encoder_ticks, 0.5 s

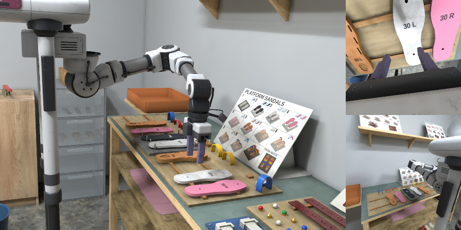R joints -11 105 96 113 78 78 -102, 559 -327 86, 0 -1 -100, 3 -100 1, 65. Torso joints 652. Base. Camera 50 -1341 508, 37 90 -25, 93 -37 6
1927,3245,3143,3332,2935,2935,891,65,652,0,0,2048

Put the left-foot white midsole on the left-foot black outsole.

1972,3234,3160,3298,2948,2927,879,65,652,0,0,2048
